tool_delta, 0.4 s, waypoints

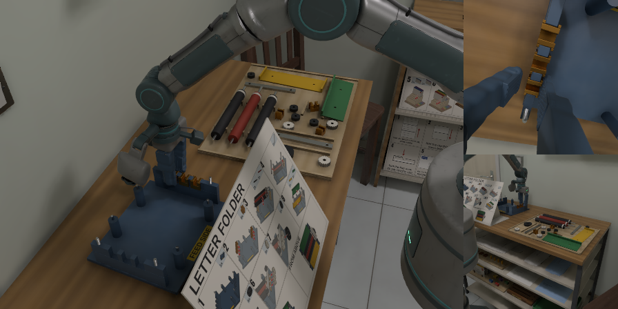R -165 756 799, -2 100 1, -41 0 -91, 27. Base. Camera 816, -2 65 76, 100 3 0

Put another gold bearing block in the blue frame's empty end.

R499501467500500500500
